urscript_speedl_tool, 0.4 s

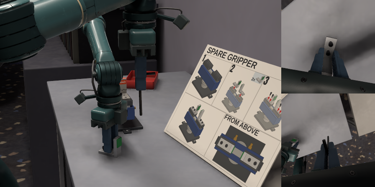R 0 269 879, 1 100 0, 12 0 -99, 5. L -81 516 1092, 1 100 0, 49 0 87, 20. Base. Camera 541, 0 31 95, 100 0 0

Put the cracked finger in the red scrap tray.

speedl(in_tool([0.000, 0.000, 0.000, 0.00, 0.00, 0.00]), a=5) # right
rq_move(255) # right
speedl(in_tool([0.000, 0.000, -0.038, 0.00, 0.00, 0.00]), a=5) # left
rq_move(210) # left
set_base([0.000, 0.000, 0.000])
